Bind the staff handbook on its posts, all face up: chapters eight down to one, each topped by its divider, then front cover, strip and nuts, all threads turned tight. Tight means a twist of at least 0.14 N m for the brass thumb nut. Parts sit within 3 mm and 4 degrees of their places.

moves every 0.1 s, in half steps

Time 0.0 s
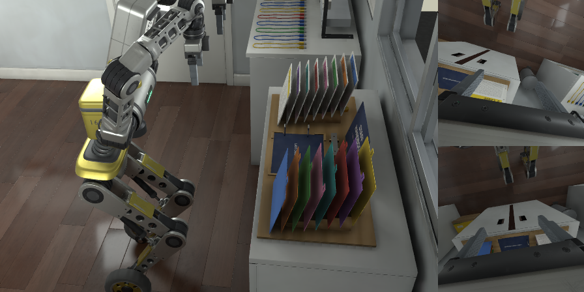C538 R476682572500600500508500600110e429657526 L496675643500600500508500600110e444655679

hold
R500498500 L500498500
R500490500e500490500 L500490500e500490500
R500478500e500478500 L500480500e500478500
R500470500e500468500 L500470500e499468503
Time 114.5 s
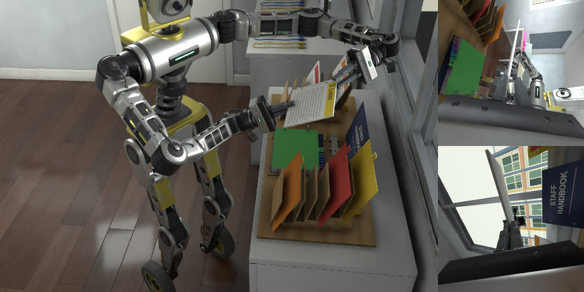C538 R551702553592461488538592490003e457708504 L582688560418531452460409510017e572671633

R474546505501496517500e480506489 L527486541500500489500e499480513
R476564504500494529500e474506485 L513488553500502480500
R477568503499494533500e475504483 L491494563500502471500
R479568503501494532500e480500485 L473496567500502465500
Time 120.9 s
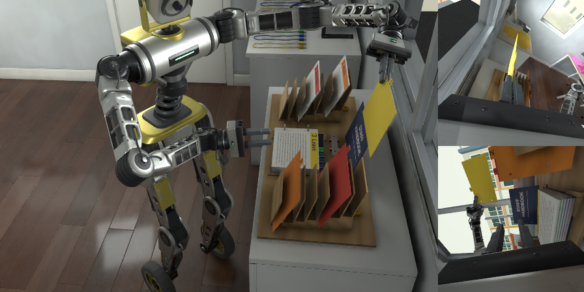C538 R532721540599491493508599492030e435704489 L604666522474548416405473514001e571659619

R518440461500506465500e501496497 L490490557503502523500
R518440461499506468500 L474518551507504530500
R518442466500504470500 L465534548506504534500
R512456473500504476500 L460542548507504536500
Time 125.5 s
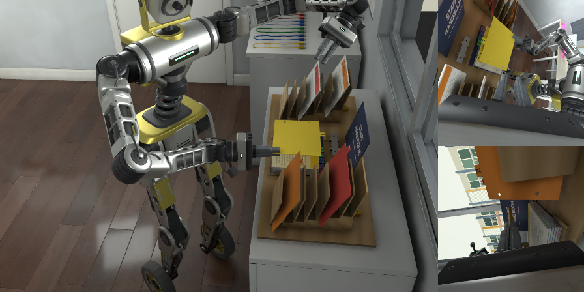C538 R538728530600501497499600490000e435699486 L574685591445567451420442510017e558666669

L489498525506508484500
L494500511
L497500503
L500500500500500500500
hold
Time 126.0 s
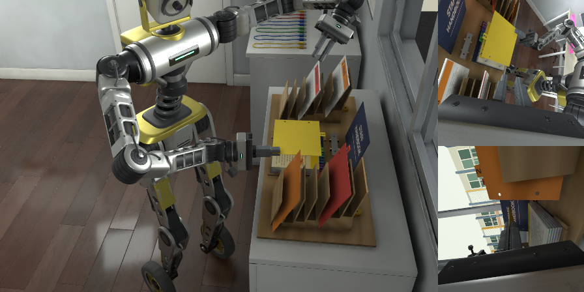C538 R538728530600501497499600490000e435699486 L572685594447571454417446512017e557666672

R501502502 L503500501500500500497
R503510512 L514504511497498497500
R503518523 L527508527490496493500
R503520521 L545512543485494491500
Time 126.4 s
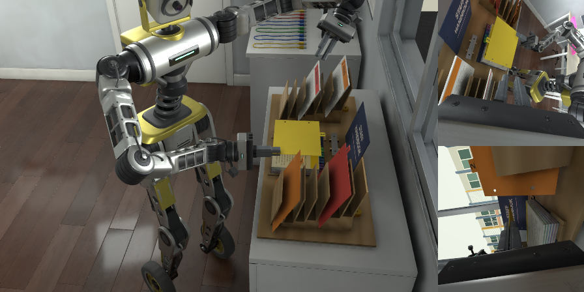C538 R538730533600501497499600490000e436701487 L577686598450570449415449513014e555666674

R500522511 L558514553480492489500
R502520504 L564514557476492486500
R501520502 L566514560478490486500
R500520500 L566516560478490486500
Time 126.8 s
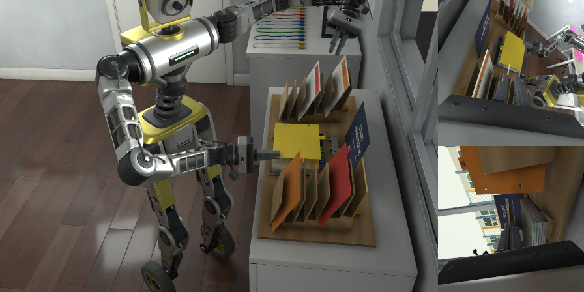C538 R539735534600501497499600490000e437704489 L591689611461565435409460514014e550666679

R500520500 L565516559478492486500
R500520500e504506505 L563514558479492487500
R500518500e506504504 L559512555479492487500
R500510500 L547510543484492489500
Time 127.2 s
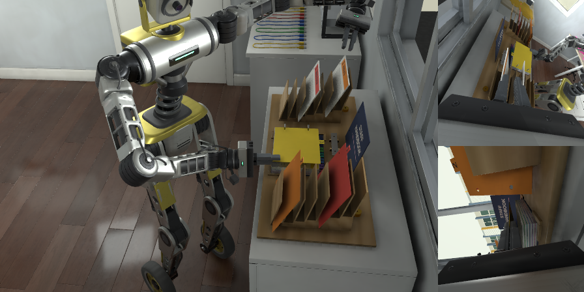C538 R539739534600501497499600491000e438706490 L605692623472556422405472514014e549667680

L533508529490496493500
L515504515496498495500
hold
hold
